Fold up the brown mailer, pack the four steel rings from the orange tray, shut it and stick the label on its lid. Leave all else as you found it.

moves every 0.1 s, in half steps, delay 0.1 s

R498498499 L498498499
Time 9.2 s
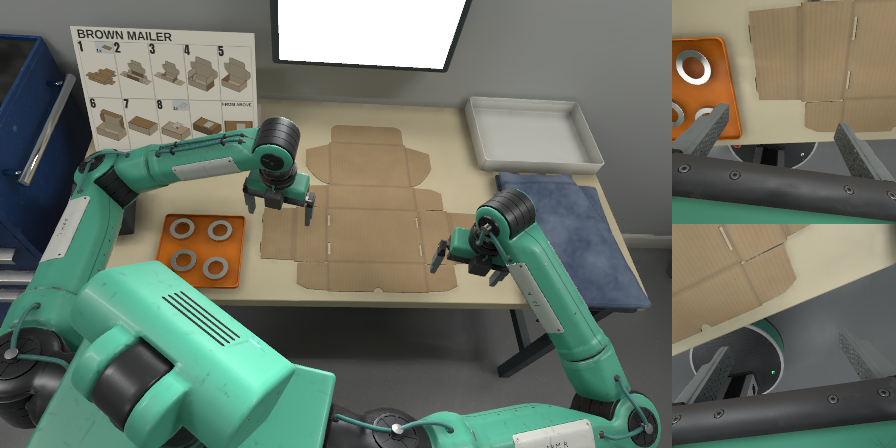C557 R582699353499600500598501479110e628684282 L487699383499600500598501480110e403683388

R498494499 L498496499
R497486497e500490503 L497488497e500490500
R497474497e500478503 L497476497e500478500
R497464497e499470504 L497464497e500468500
R498454499e498466506 L498454499e503462500
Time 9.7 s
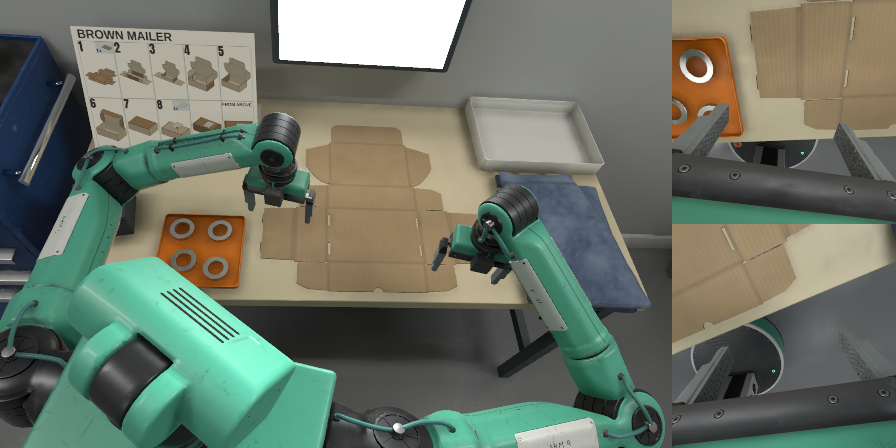C557 R582696353499600500598501479110e628682282 L487696383499600500598501480110e403680389

R498448499e499460507 L498448499e503454500
R498452499e499458504 L498454499e500456500
R497456497e499458504 L496456499e500458500
R496460499e499462504 L496460499e500462500
R497460500e499464504 L498460499e500464500
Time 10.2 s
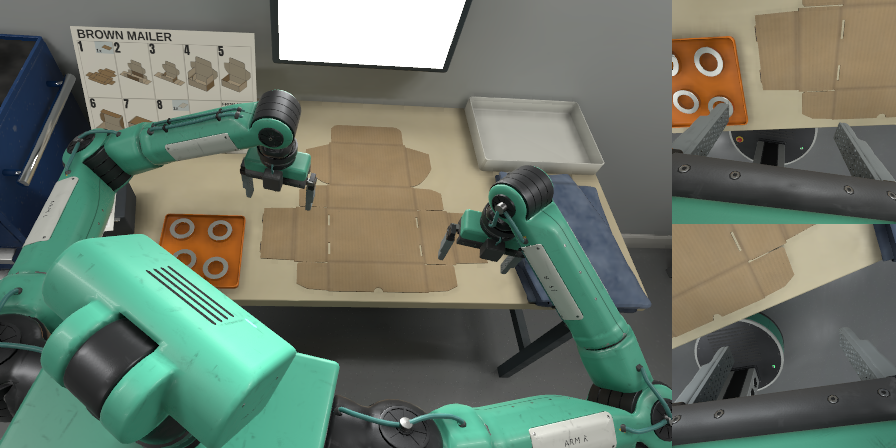C557 R582683353499600500598501479110e628669283 L487683383499600500598501480110e404667389

R498458499e499464504 L498460499e501462498
R498456499e499460502 L498456499e500458500
R497454497e499456502 L497454497e500456500
R497452497e500454503 L497454497e500456500
R497456497e500460503 L497458497e500460500
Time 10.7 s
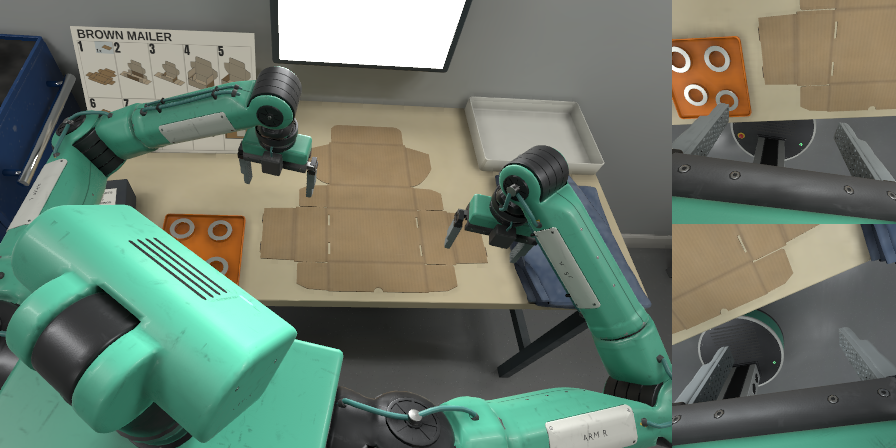C557 R582673353499600500598501479110e628660283 L487673383499600500598501480110e404658389

R498462499e499464504 L498462499e500464500
R498464499e499466504 L498462499e500466500
R497464497e499468504 L497464497e500468500
R497464497e499470504 L497464497e500468500
R496464499e499470504 L496466499e500468500
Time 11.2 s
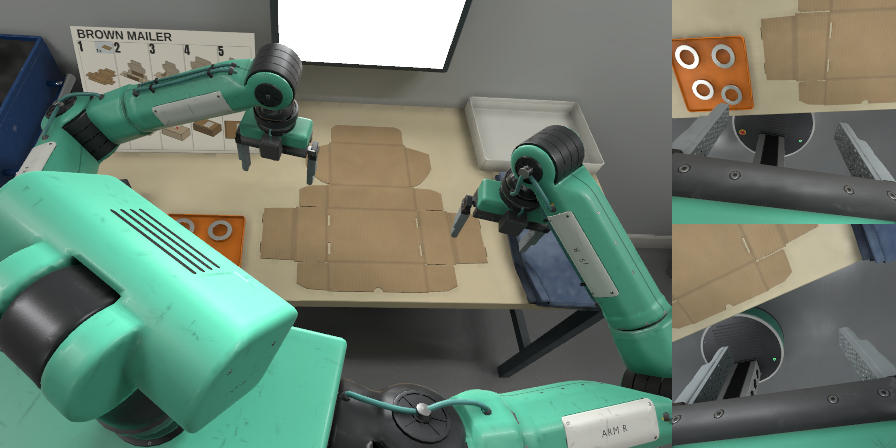C557 R582663353499600500598501479110e628650283 L487663383499600500598501480110e404648389

R497464500e499468504 L497466500e500468500
R498462499e497466503 L498464499e501466498
R497460497e499462502 L497460497e501462498
R497460497e500458500 L497460497e498460499
R497466497e500460497 L497468497e498464499
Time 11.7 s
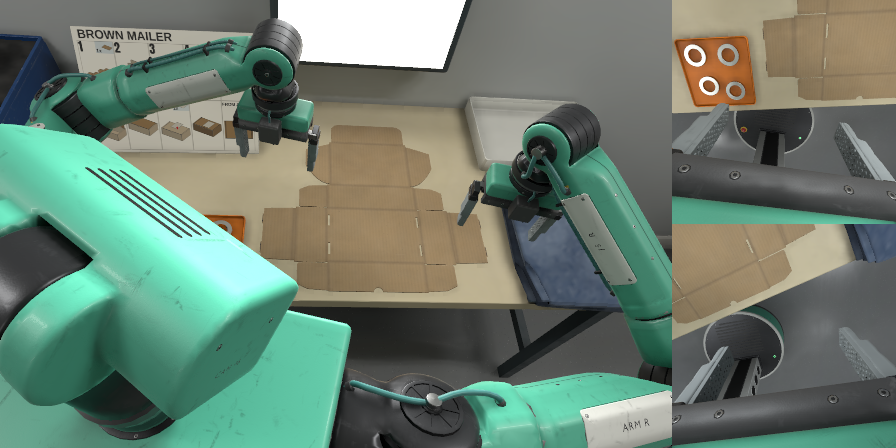C557 R582652353499600500598501479110e628638282 L487653383499600500598501480110e404636389

R497478497e500476500 L497480497e498478499
hold
hold
hold
hold
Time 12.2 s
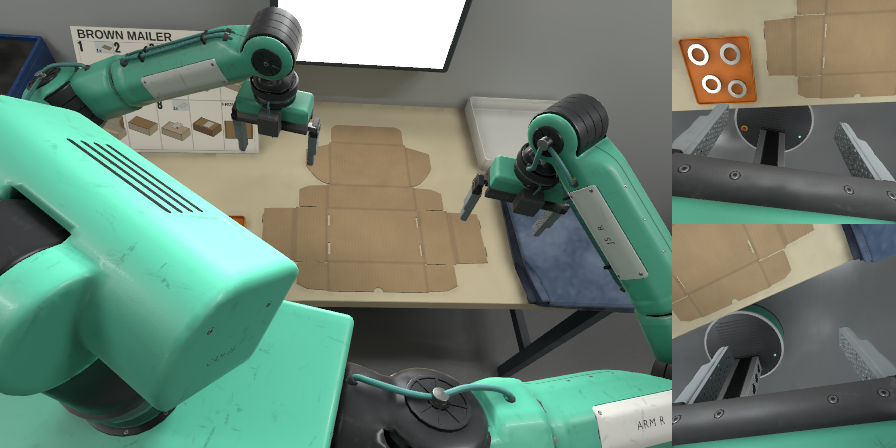C557 R582650353499600500598501479110e628635282 L487650383499600500598501480110e403634388

L497496497
B500497501
B499489504
B498478508
B497467513
B496458516
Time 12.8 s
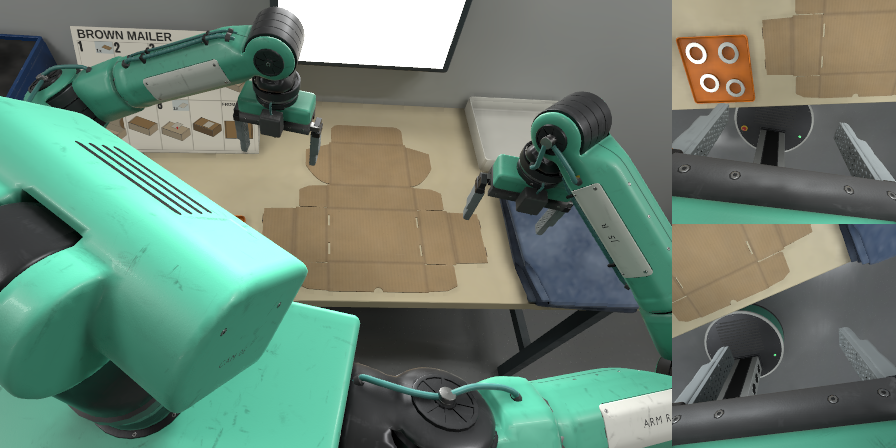C557 R584650353500600500598500480110e632635282 L489650382500600500598500481110e406633386

B495449519
B495442522
B495437525
B495434525
B495432525
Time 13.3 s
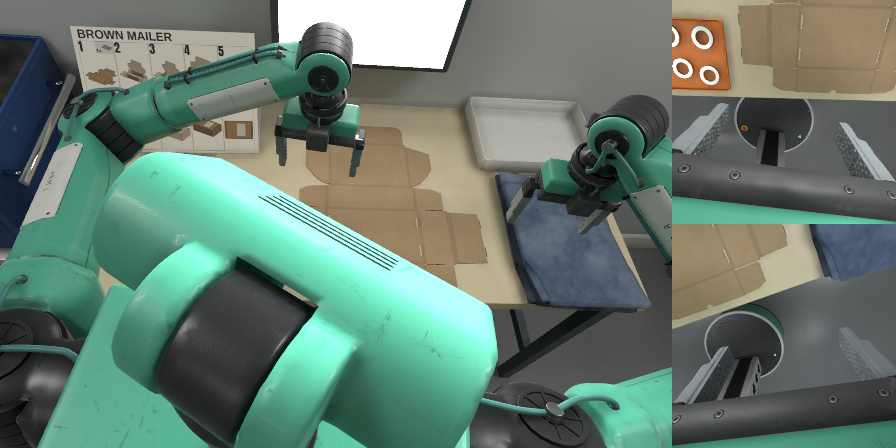C557 R604650354500600500599501487110e656635287 L507650376499600500599501488110e424633374

B495432526
B495435525
B495439523
B495445521
B496454518
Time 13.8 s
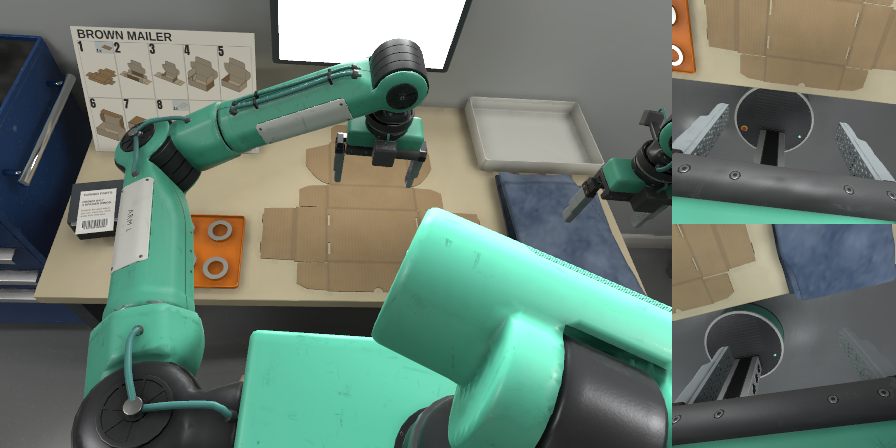C557 R629650357499600500600501496110e687635295 L531650370499600500600501497110e447633361

B496462514
B497473510
B498483506
hold
hold
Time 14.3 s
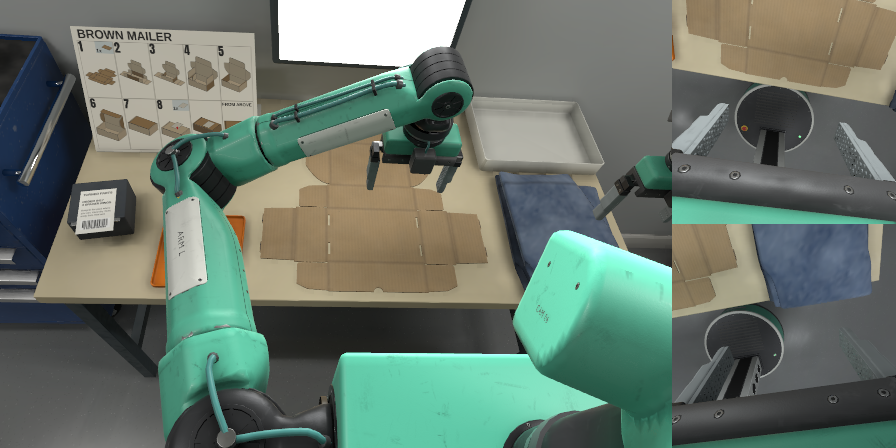C557 R642650360499600500600501501110e702635301 L543650368499600500600501502110e459634355

hold
hold
hold
hold
hold
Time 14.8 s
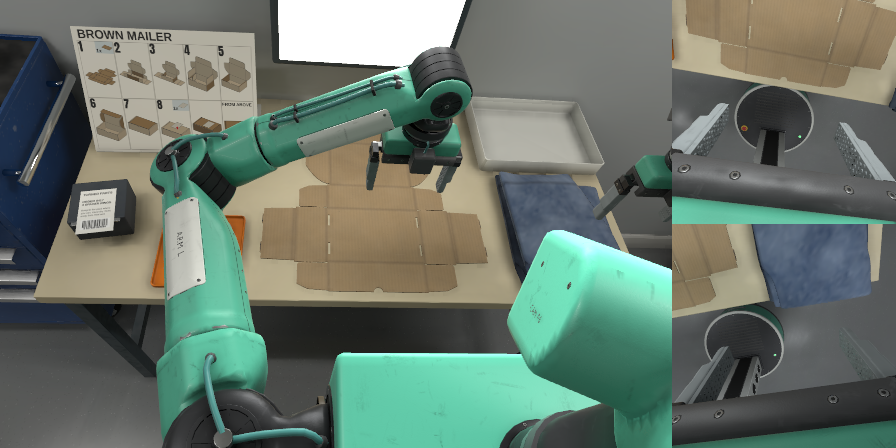C557 R641650360499600500600501501110e702635300 L543650368499600500600501502110e460633355

hold
R485506492489510509475e500492503 L491500492498506496460e490498496
R476514487477520517500e502482501 L486502488497512495500e476494495
R468518485466530524500e502476504 L482504484495518493500e463486491
R461518484461536527500e499484507 L479504482495522490500e455480487
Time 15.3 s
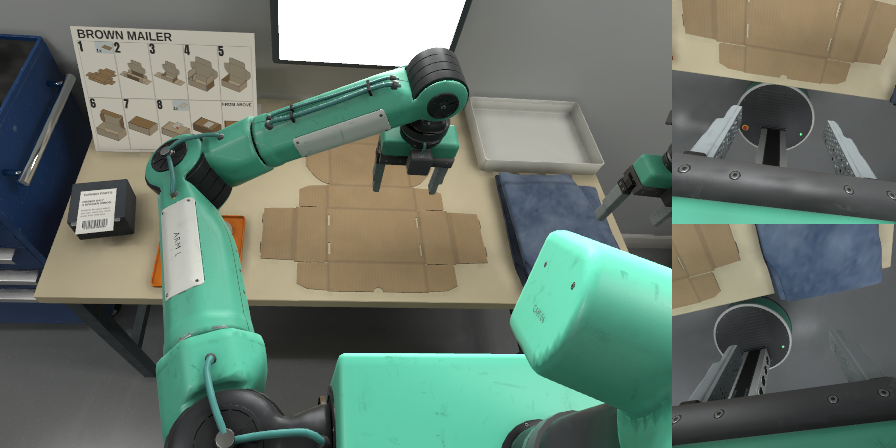C557 R639652358491599490599508491085e703632301 L541651366502600498600498496070e455632353

R457514486458538527500e494502513 L476504482495522490500e454478486
R457510489456538526500 L477504480495522490500e455480485
R457508492455540522500 L479506482495520490500e458478484
R457504494453540520500 L482504481495520490500e458474484
R454502497454540516500 L482504481497518492500e465478485
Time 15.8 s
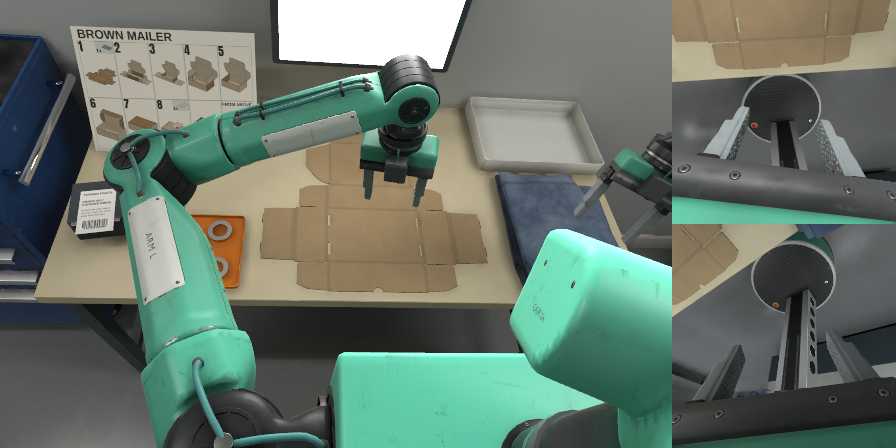C557 R629656356464585463588518455085e701633303 L537652362509599493597490478070e445627350

R455500500454542513500 L482502484498518493500e468492485
R454500505453542512500 L482504484498516493500e475506486
R454500507454542510500 L485506484498516493500
R454500510454542507500 L486506485498514493500
R454500513452542503500 L489504488500512494500
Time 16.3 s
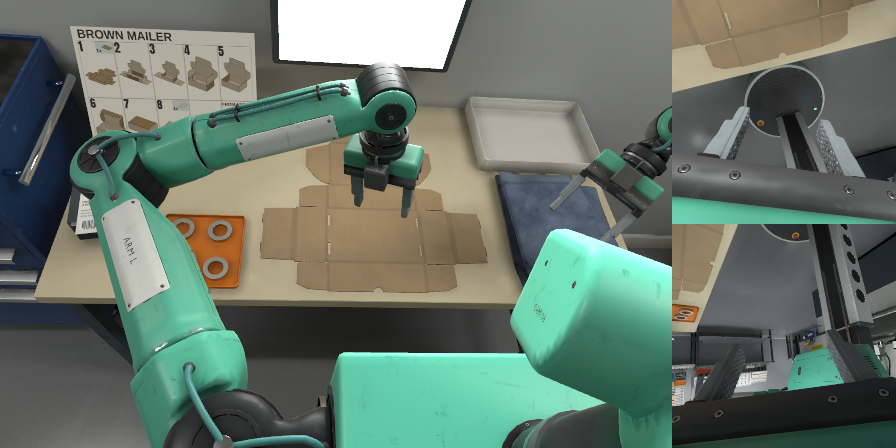C557 R617656357437560450562500422085e699638305 L532654359514598489592483464070e437625346

R456502517451540502500 L489504488500512494500
R454504519451540502500 L488504489500512494500
R456504520452540500500 L489504491501510496500
R456504520452542500500 L489504491501510496500
R456506523452540500500 L492506491500510497500
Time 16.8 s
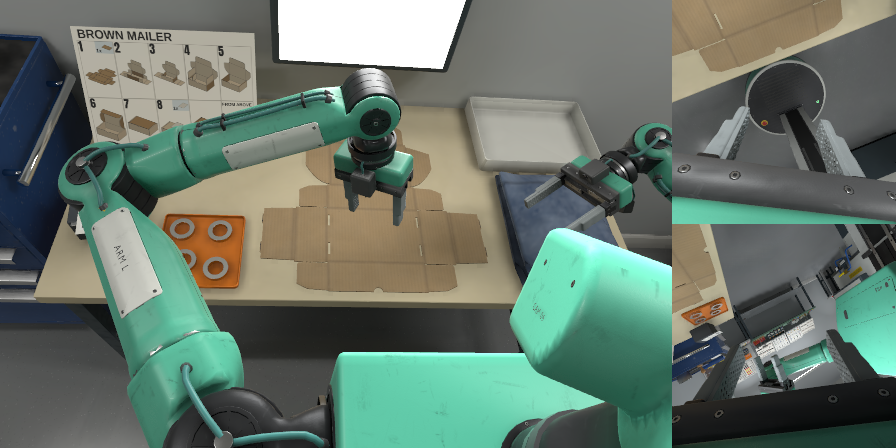C557 R606658362419537455531462413085e698642306 L530655356518598487586478454070e434628344

R458508524450538499500 L494506492500508497500
R459510525448538499500 L495506493503508497500
R461510524448538499500 L494504495503506497500
R462512522449536501500 L492504493503506497500
R463512524449536501500 L492506493501506498500
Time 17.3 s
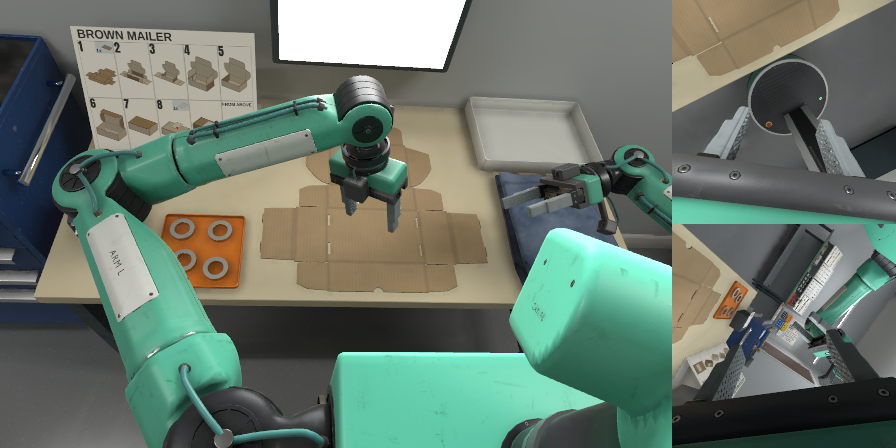C557 R595660369406520473503425434085e697645305 L529657355519597486582477447070e431630342

R465512525448536502500 L494506495501506498500
R466514524448536502500 L495506496501506498500
R467514522448536505500 L495508496504506498500
R472512520449536506500 L497508495504506498500
R473512519448536508500 L497508495504506498500
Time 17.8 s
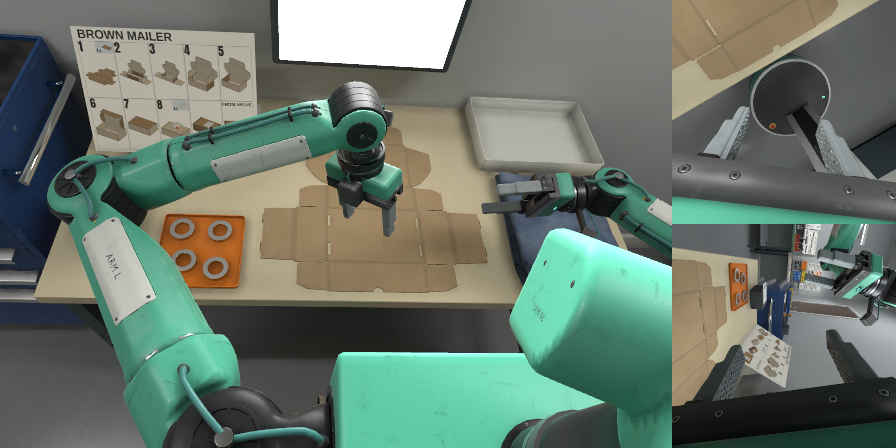C557 R586664376401510497490403479085e697648303 L528659354520597487578476442070e430632341

R476512516448536508500 L495508496504506498500
R477514514448538511500 L494508498506506500500
R480510511450538512500 L493508496506506500500
R484510510450536512500 L494510495506506500500
R486508507450536515500 L494512495507506498500
